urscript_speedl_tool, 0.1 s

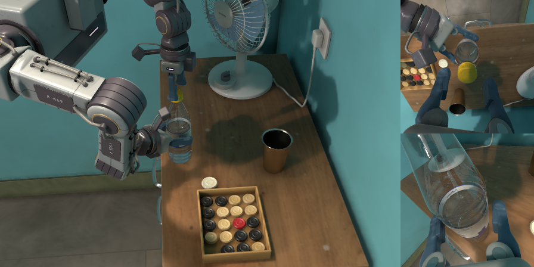R -76 804 893, 59 42 69, 76 0 -65, 72. L -66 663 903, 0 100 0, 27 0 96, 50. Base. Camera 896, -1 67 74, 100 2 0

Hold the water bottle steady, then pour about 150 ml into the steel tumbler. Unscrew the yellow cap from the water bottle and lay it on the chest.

speedl(in_tool([0.009, 0.003, 0.048, 0.00, 0.00, 0.00]), a=5) # right
rq_move(0) # right
speedl(in_tool([-0.001, 0.003, 0.033, 0.00, 0.00, 0.00]), a=5) # left
rq_move(78) # left
set_base([0.000, 0.000, 0.00])
